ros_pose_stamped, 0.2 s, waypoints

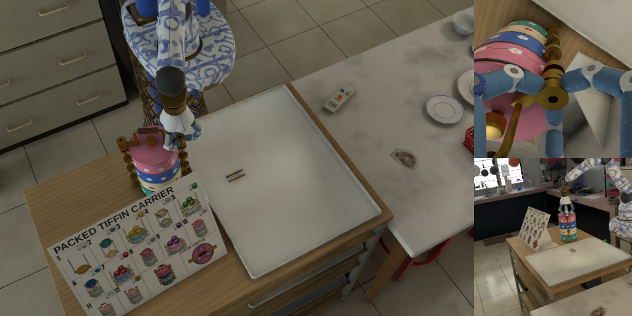R 489 -180 234, 0 0 -100, 100 4 0, 20, tips 0 -18 131, 17 7 131, -15 10 131. Base. Camera 1308 -420 1419, -49 25 -84, 46 89 -1
pose: {position: {x: 0.4891, y: -0.1796, z: 0.2340}, orientation: {x: 0.694, y: 0.720, z: 0.000, w: 0.000}}
gripper: {position: 0.0200}
thumb: {thumb_x: 0.0000, thumb_y: -0.0176, thumb_z: 0.1311}
index: {index_x: 0.0171, index_y: 0.0066, index_z: 0.1307}
middle: {middle_x: -0.0149, middle_y: 0.0102, middle_z: 0.1310}
base: {forward: 0.0000, left: 0.0000, turn_left: 0.000}

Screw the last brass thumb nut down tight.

pose: {position: {x: 0.4892, y: -0.1796, z: 0.2347}, orientation: {x: 0.809, y: 0.588, z: 0.004, w: -0.002}}
gripper: {position: 0.0052}
thumb: {thumb_x: 0.0000, thumb_y: -0.0048, thumb_z: 0.1230}
index: {index_x: -0.0017, index_y: -0.0004, index_z: 0.1176}
middle: {middle_x: 0.0022, middle_y: -0.0017, middle_z: 0.1172}
